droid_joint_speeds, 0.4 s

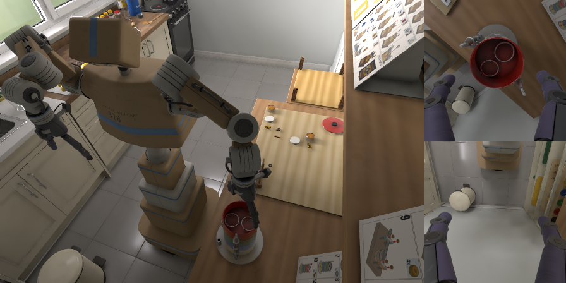R joints 153 -13 -123 72 -64 72 84, 345 -29 392, 0 0 -100, 0 100 0, 126, tips 0 -74 146, 0 74 147. L joints 144 5 114 103 47 45 24, 298 535 273, 0 0 -100, 66 75 0, 123, tips 0 71 147, 0 -69 147. Torso joints 577. Base. Camera 641 613 957, -61 -28 -74, -34 94 -7

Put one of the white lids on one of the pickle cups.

[0.00, 0.00, 0.00, 0.00, 0.00, 0.00, 0.00, 0.00, 0.000, 0.000, 0.000, 0.000, 0.000, 0.000, 0.11, 0.00, -0.26, 0.32, -0.11, -0.07, 0.20, 0.27, 0.000, -0.022, 0.001, 0.000, 0.034, 0.001, 0.000, 0.000, 0.000, 0.000]
